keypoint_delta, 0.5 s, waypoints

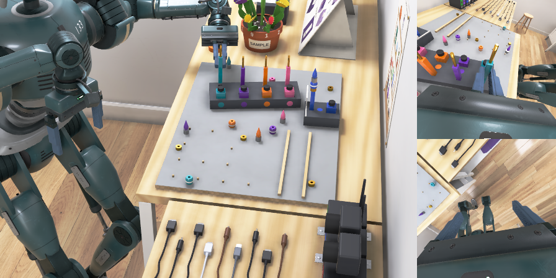R -288 878 1211, 0 100 0, -60 0 -80, 110. L 27 1050 1810, 1 49 -87, -100 -1 -2, 11. Base. Camera 1967, 0 59 81, 100 1 0

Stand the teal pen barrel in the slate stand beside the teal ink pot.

L500509499511502502489502502 B500500500
